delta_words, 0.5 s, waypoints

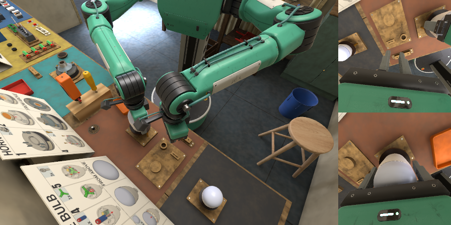R -102 559 331, 0 100 -1, -45 1 89, 89. L 23 474 230, 0 100 -1, -31 0 95, 22. Base. Camera 657, 3 83 56, 100 -3 0

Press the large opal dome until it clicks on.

R left 1 up 7 near 1 tipaway 0 L left 1 down 2 near 2 tipaway 0 B500500500
